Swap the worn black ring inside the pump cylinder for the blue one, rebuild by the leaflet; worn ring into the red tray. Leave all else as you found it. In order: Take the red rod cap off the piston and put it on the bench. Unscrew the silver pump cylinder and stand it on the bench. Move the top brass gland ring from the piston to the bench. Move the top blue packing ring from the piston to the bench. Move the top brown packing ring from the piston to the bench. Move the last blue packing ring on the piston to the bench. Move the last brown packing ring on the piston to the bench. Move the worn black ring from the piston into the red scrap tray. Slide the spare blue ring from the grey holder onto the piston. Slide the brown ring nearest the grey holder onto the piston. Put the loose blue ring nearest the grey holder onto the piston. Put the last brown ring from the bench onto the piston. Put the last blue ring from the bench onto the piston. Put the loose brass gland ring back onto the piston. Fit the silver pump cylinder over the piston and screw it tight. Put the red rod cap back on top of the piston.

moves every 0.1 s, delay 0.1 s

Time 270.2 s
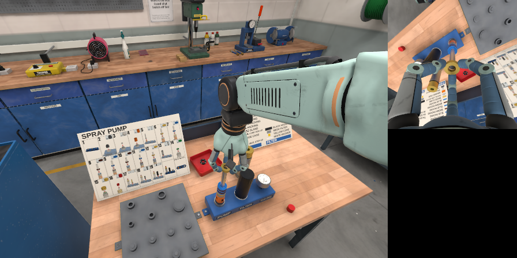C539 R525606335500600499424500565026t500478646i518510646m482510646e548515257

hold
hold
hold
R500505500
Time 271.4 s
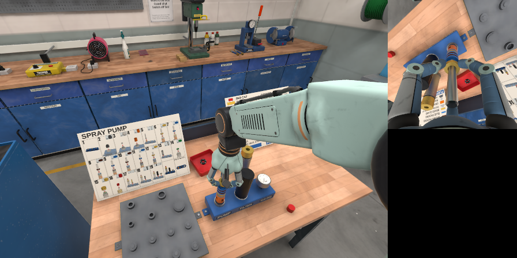C539 R525626335500600499424500565026t500478646i518510646m482510646e546519264

R500509500
hold
hold
hold
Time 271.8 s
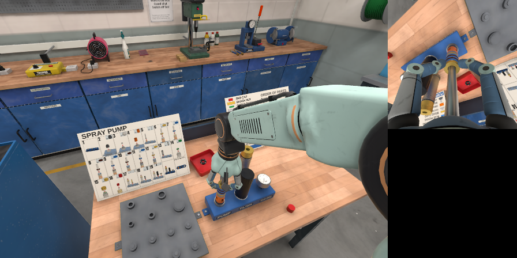C539 R525628335500600500424500565026t500478646i518510646m482510646e546519265

R500501500t500506498i493495497m507497497
Rt500502499i498498499m502499499
Rt500499500i501501500m499501500
Rt500497500i503502500m497502500
Rt500496500i504502500m496502500
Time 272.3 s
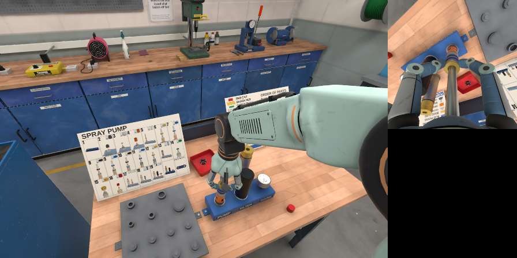C539 R525628335500600500424500565029t500476646i520511646m481511646e546519265

hold
Ri503502500m496502500
Rt500499500
R500498500t500494500i506504500m493504500
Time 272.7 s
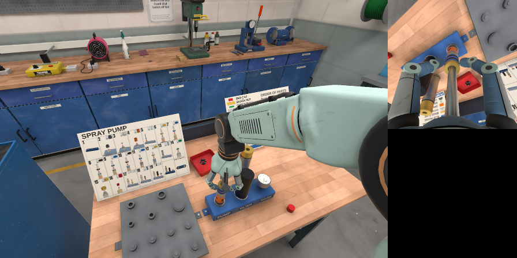C539 R525628335500600500424500565038t500473646i523513646m477513646e546519265

R500492500t500487501i511507501m488507501
R500483500
R500469500t500492500
R500458499
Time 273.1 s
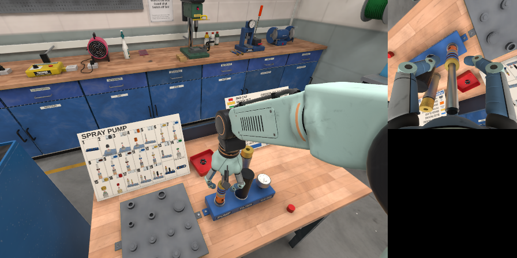C539 R525623335500600500424500565060t500461647i533519647m467519647e547517262

R500451499i502501500
R501450501
R506462508500497500500
R512476516500494500500
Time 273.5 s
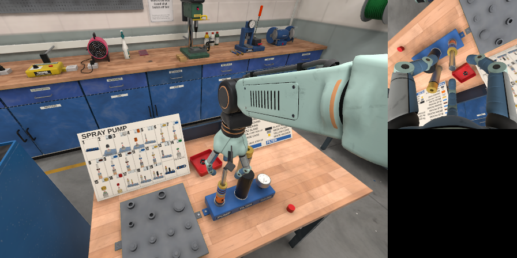C539 R526602336500600500423500564065t500459647i535520647m465520647e548515256

R521490527499490500500
R528499536499486500500
R532503541500485499500
R533504542501485499500
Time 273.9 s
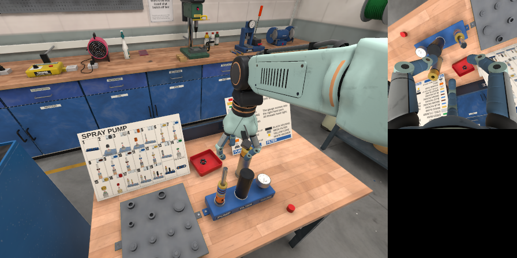C539 R536598348499600499413500550065t500459647i535520647m465520647e549520267

R532504541501484500500
R532505541501484500500
R530511538501486499500
R526520533500488499500
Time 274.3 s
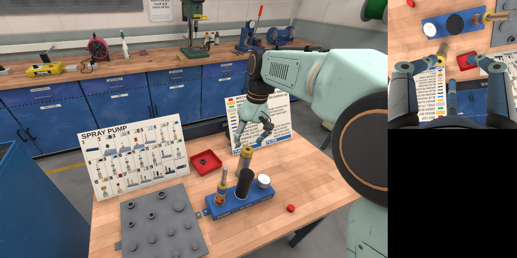C539 R551601368499600499403500526065t500459647i535520647m465520647e552530282

R516532522500492499500
R508540511501496500500
R503534503
R500521500
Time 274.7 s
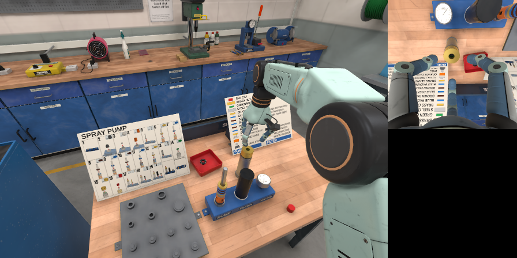C539 R556614375499600499402500518065t500459647i535520647m465520647e554537290

R499510500
R500504500
hold
hold
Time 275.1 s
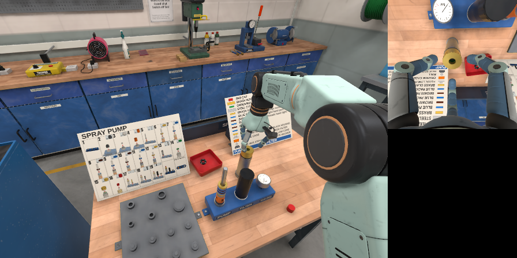C539 R556618375500600500402500518065t500459647i535520647m465520647e554537290

hold
R499505500
R500511500
R500517500
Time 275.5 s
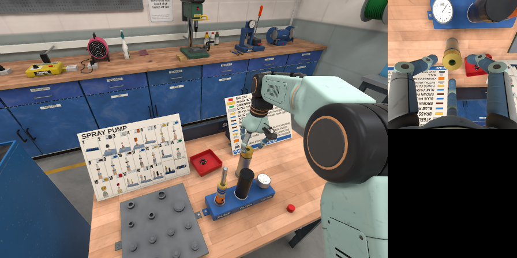C539 R556621375500600500402500518065t500459647i535520647m465520647e554537291

R500522500
R500525500
R500523501
R500519500
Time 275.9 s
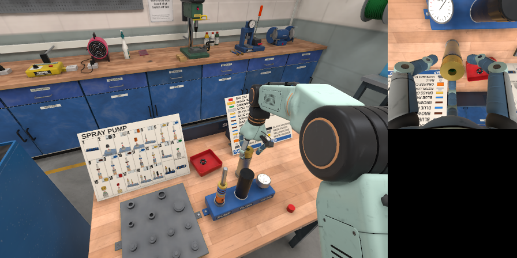C539 R556631375500600499402500519065t500459647i535520647m465520647e554540293

R500513500
R500507500
hold
hold
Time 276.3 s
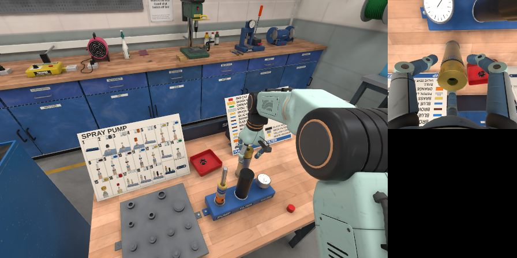C539 R556634375500600500402500519065t500459647i535520647m465520647e554541294

Rt500505500i495497500m505498500
hold
Rt500505500m505497500
Rt500505500i495497500m505497500
Rt500505500i495497500m504497500
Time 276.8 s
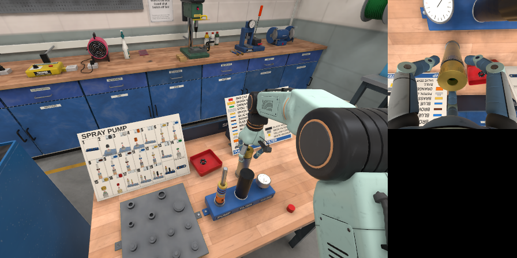C539 R556634375500600500402500519054t500464647i531518647m470518647e554541294

Rt500505500i495497500m505497500
Rt500505500i495497500m505497500
Rt500505500i495497500m505497500
Rt500505498i492496497m507496497
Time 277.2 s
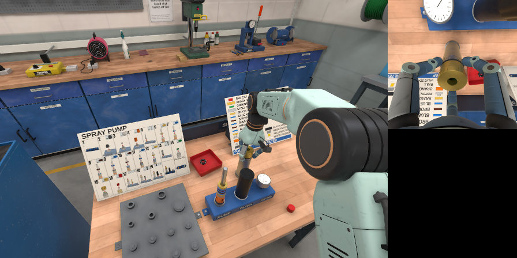C539 R556634375500600500402500519043t500470647i525515647m474515647e554541294

Rt500518493i477487488m523487488
Rt500529485i465480476m536480476
Rt500532483i462478472m539478472
Rm538478473
R500498499
R500496499t500530484
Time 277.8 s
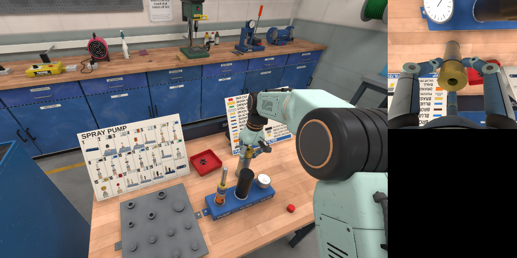C539 R556634375500600500402500518040t500472646i524515646m476514646e554541294

R500493500
R500490500
R500490500
hold
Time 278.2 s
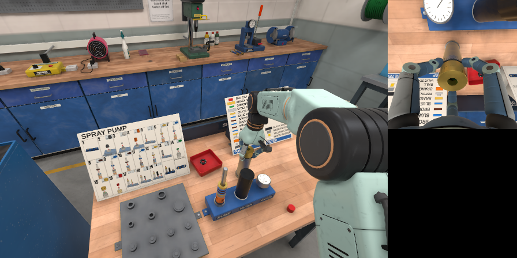C539 R556633374500600499402500519040t500472646i524515646m476514646e554540293

R500491500
hold
hold
hold
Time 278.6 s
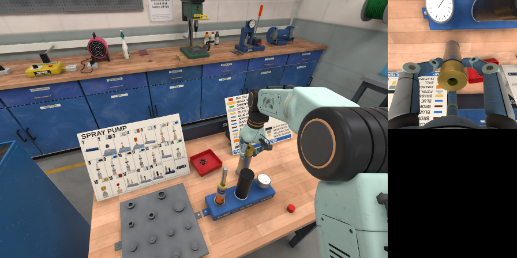C539 R556632375500600500402500519040t500472646i524515646m476514646e554540293

R499490499500497500500
R499481498500494500500
R499468497500490499500i463477472
R499458497500486499500
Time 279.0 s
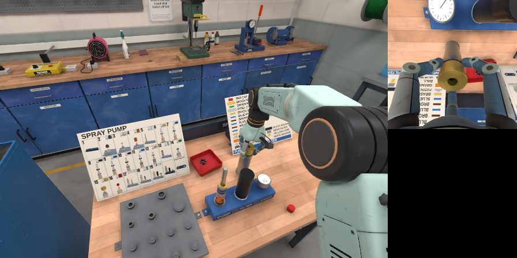C539 R556627374500600499401500512040t500472646i524515646m476514646e554538291

R498451497500484500500
R498448496500483500500
R498448496500483500500
R497449496500482500500
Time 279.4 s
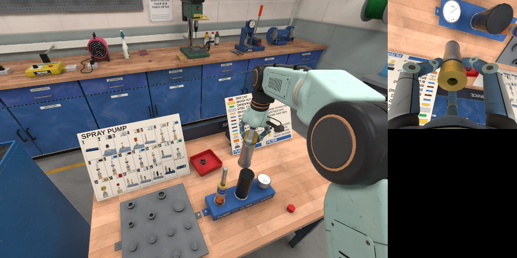C539 R555607373500600499401500487040t500472646i524514646m476514646e553534287

R497449496500482500500
R498449496500483500500
R497451495500483500500
R496454494500483500500
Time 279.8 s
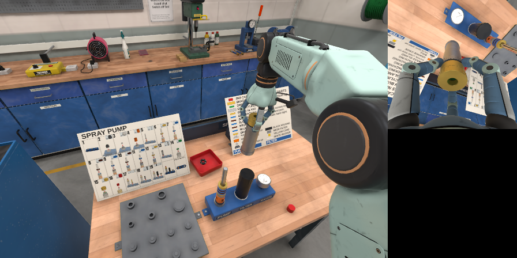C539 R554586372500600500408500461040t500472646i524514646m476514646e553533285

R494461492500483500500
R492466489500482500500
R489473485500483500500
R487478482500483500500
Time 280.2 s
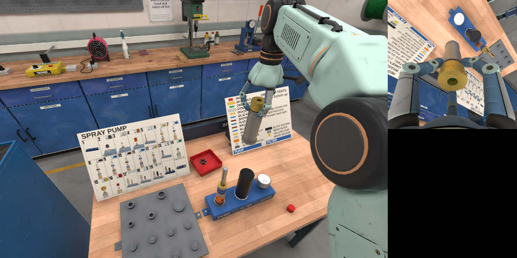C539 R550570367500600500424500436040t500472646i524514646m476514646e551531283

R485486480500483500500
R484490478500482500500
R482493476500482500500
R481495475500483500500
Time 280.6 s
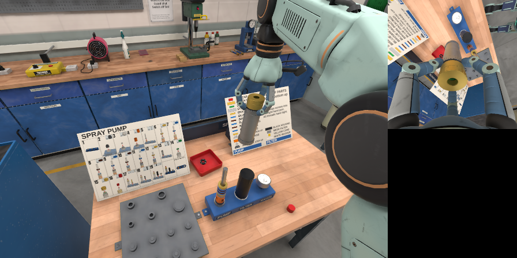C539 R544567359500600500441500419040t500472646i524514646m476514646e550524274

R480497474500483500500
R480497474499483500500
R480497473499482500500
R480498473500482500500i463476472m538479473
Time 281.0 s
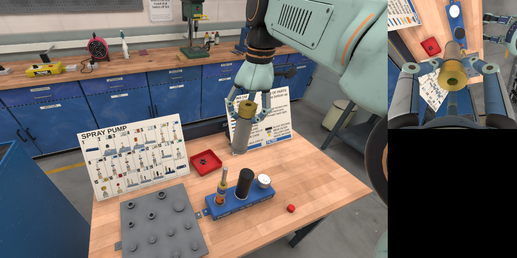C539 R534568347501600499467500405040t500472646i524514646m476514646e548518262

R480498474500483501500
R482497475500484501500
R486497481500487500500
R490496487500491500500
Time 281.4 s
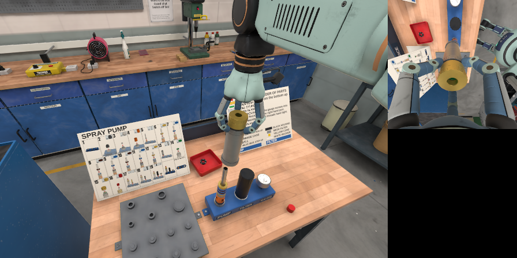C539 R527568338500600500489500401040t500472646i524514646m476514646e549514253

R495496494
R499496498500499500500
R500496499
hold
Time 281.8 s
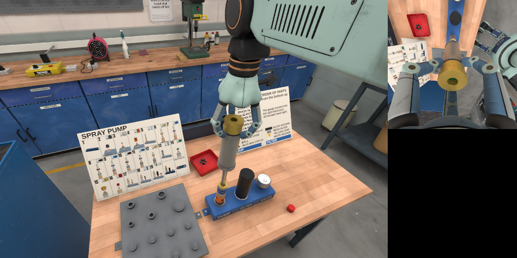C539 R525569335500600500495500400040t500472646i524514646m477514646e549514252

hold
hold
R501503499
R501511498
R501521498
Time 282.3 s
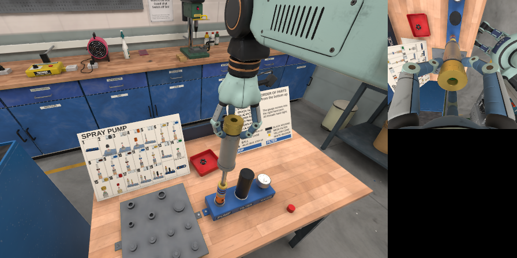C539 R525571335500600500495500400040t500472646i524514646m477514646e549513252

R500528499m537478474
R500531499
R500531499
R500525499
